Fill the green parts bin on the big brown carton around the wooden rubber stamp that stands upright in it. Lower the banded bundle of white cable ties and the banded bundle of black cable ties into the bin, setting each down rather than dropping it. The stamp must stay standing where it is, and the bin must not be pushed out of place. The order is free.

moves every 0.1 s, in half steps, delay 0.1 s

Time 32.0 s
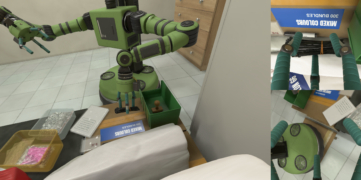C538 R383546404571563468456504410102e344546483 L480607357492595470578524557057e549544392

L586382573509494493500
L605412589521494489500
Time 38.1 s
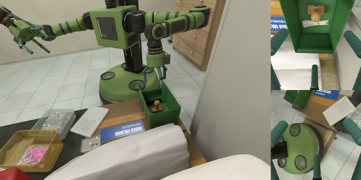C538 R383546404571563468456504410102e344545483 L517592376504598479576511564102e574536426

L503456486
L500478494
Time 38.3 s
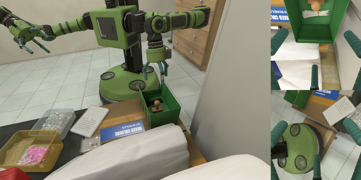C538 R383546404571563468456504410102e344545483 L518586374505597475576513564102e574536426

L501492498498500499500
hold
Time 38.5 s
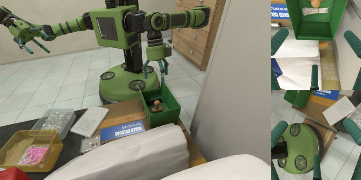C538 R383546404571563468456504410102e344545483 L518584373506596474575513564102e573536425

hold
hold
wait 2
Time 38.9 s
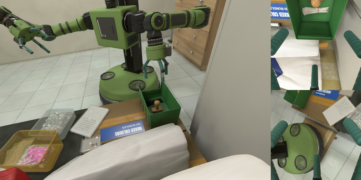C538 R383546404571563468456504410102e344545483 L518584373506596473576513564102e573536425

L500498500
hold
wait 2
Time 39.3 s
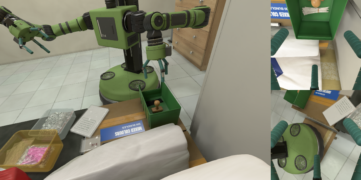C538 R383546404571563468456504410102e344545483 L518584373506596473576513564102e573536426

hold
hold
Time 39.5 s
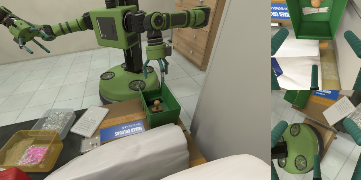C538 R383546404571563468456504410102e344545483 L518584373506596473576513564102e573536425

hold
hold
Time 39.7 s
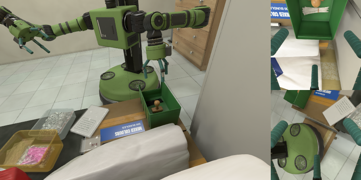C538 R383546404571563468456504410102e344545483 L518584373506596473576513564102e573536425

hold
hold
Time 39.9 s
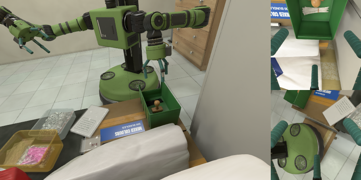C538 R383546404571563468456504410102e344545483 L518584373506596473576513564102e573536425

done
